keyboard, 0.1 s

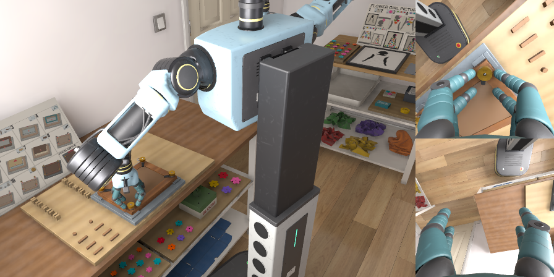R 190 480 1396, 0 100 0, -75 0 -66, 112, tips 19 -66 131, 19 66 131, -19 66 131, -19 -66 131. L -295 829 894, 0 100 0, -97 0 -24, 30, tips 19 23 131, 19 -23 131, -19 -23 131, -19 22 131. Base. Camera 904, -2 55 83, 100 4 0

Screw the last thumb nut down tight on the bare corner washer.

L> a3 s3 q13 x1
